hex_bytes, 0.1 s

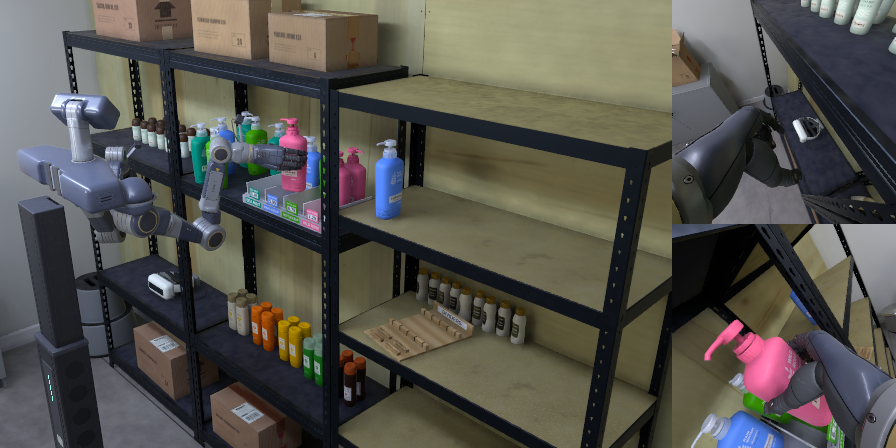R -138 586 2111, 63 22 75, 77 -1 -64, 83, tips 14 -4 125, 20 94 125, 4 95 125, -13 94 122, -28 92 108. L -817 890 2664, 45 85 27, 66 -11 -74, 42, tips 15 -7 125, 15 -86 125, 6 -43 74, -10 -40 66, -21 -40 60. Base. Camera 1139, 0 37 93, 100 0 0

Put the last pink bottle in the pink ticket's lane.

7B28F680273E7F68364A08008008008008008008008008008008008008008008008008008008008008008DA800800800800800800800800800800800800800800800800800800
